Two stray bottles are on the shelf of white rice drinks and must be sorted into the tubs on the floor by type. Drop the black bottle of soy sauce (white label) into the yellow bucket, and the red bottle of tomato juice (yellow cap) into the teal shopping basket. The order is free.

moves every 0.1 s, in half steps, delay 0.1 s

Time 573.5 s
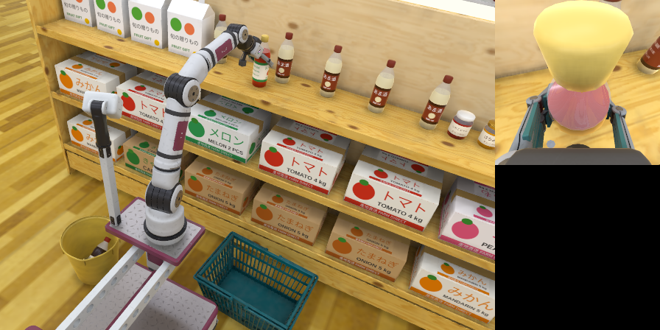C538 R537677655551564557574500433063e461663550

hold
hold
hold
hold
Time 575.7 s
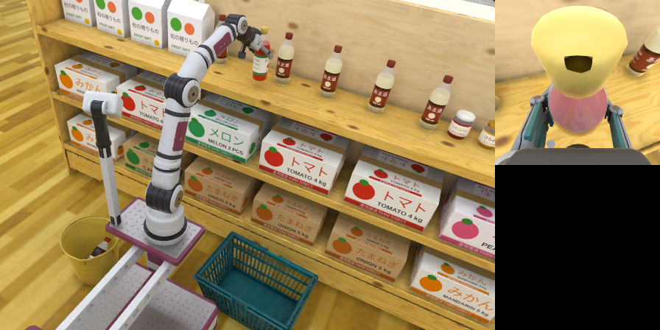C538 R535666649552564556574500432060e461663548

R511482407498506501500
R513486393498506501500
R517492388498506501500
R521498387498508501500
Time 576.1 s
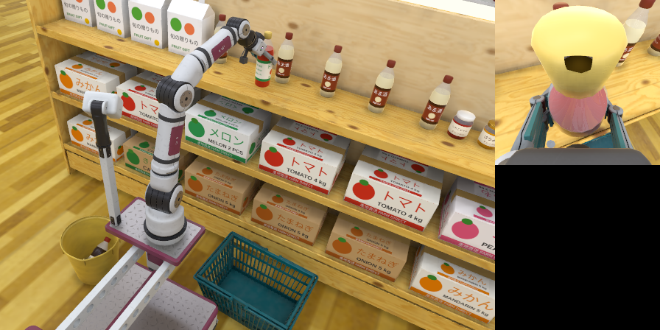C538 R538664628553565554571500430060e458658534

R520512393497508502500
R523524393497510502500
R525534399497510502500
R526546406497510502500
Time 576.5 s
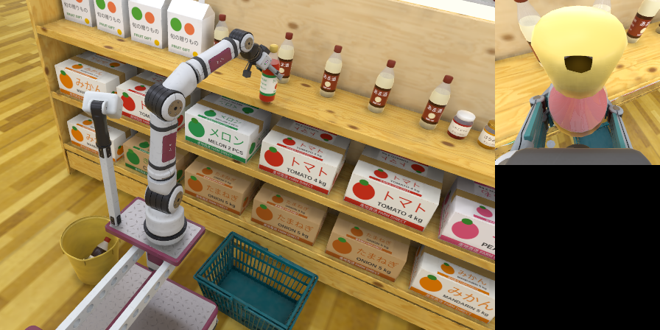C538 R544670602556567549566500424060e451657514

R528558415498510501500
R528566422498510501500
R527574431498512501500
R525582438500512503500e492504471
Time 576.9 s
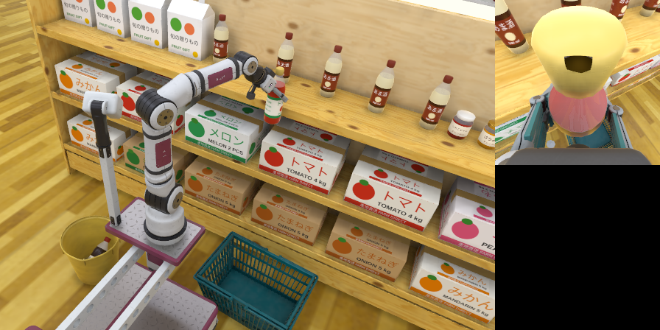C538 R550686586560567544559500420060e447657504

R525588445500512503500
R523590452498510501500
R522592457498510501500
R522596460498510501500
